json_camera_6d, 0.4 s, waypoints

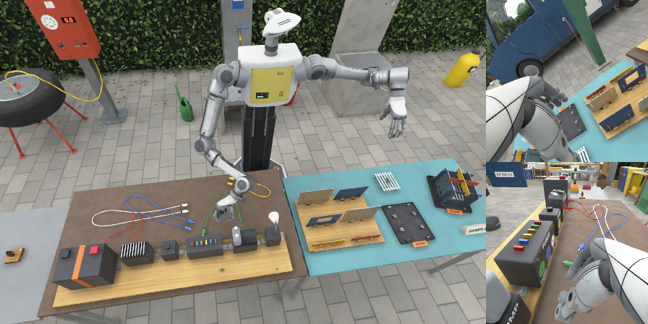R -93 307 1309, 4 94 34, -100 2 6, 11, tips 17 31 122, 18 71 123, 7 47 80, -11 44 71. L 695 -172 1241, -1 61 79, -14 -78 60, 104, tips 9 10 133, 25 -112 135, 6 -113 135, -11 -113 131. Base. Camera 2114, 1 -61 -79
{"right": {"position": [-0.093, 0.307, 1.309], "rotation": [-0.046, 0.342, -0.938, -0.998, 0.019, 0.056], "gripper": 0.011, "thumb": [0.017, 0.031, 0.122], "index": [0.018, 0.071, 0.123], "middle": [0.007, 0.047, 0.080], "ring": [-0.011, 0.044, 0.071]}, "left": {"position": [0.695, -0.172, 1.241], "rotation": [-0.990, 0.106, -0.092, -0.140, -0.784, 0.604], "gripper": 0.104, "thumb": [0.009, 0.010, 0.133], "index": [0.025, -0.112, 0.135], "middle": [0.006, -0.113, 0.135], "ring": [-0.011, -0.113, 0.131]}, "base": [0.000, 0.000, 0.000]}

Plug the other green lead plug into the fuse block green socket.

{"right": {"position": [-0.173, 0.318, 1.341], "rotation": [-0.119, 0.326, -0.938, -0.991, -0.102, 0.091], "gripper": 0.012, "thumb": [0.017, 0.031, 0.122], "index": [0.018, 0.071, 0.123], "middle": [0.007, 0.047, 0.079], "ring": [-0.011, 0.044, 0.071]}, "left": {"position": [0.695, -0.172, 1.241], "rotation": [-0.990, 0.106, -0.092, -0.140, -0.784, 0.604], "gripper": 0.104, "thumb": [0.009, 0.010, 0.133], "index": [0.025, -0.112, 0.135], "middle": [0.006, -0.113, 0.135], "ring": [-0.011, -0.113, 0.131]}, "base": [0.000, 0.000, 0.000]}
